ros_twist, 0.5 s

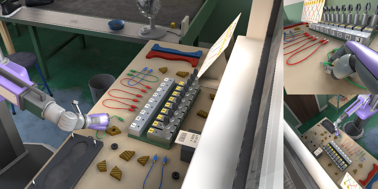R 603 251 11, -35 59 -73, 81 58 7, 0, tips 19 41 121, 17 64 123, 6 34 82, -8 30 74, -17 31 65. Base. Camera 1395 -474 962, -48 63 -61, 81 58 -4

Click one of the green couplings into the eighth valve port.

twist: {linear: {x: 0.052, y: 0.021, z: 0.091}, angular: {x: -0.28, y: -0.39, z: 0.15}}
gripper: {position: 0.000}
thumb: {thumb_x: -0.003, thumb_y: -0.021, thumb_z: 0.012}
index: {index_x: -0.005, index_y: 0.023, index_z: 0.008}
middle: {middle_x: 0.001, middle_y: -0.002, middle_z: -0.011}
ring: {ring_x: 0.001, ring_y: -0.003, ring_z: -0.011}
little: {little_x: -0.001, little_y: -0.002, little_z: -0.010}
cmd_vel: {linear: {x: 0.000, y: 0.000}, angular: {z: 0.000}}
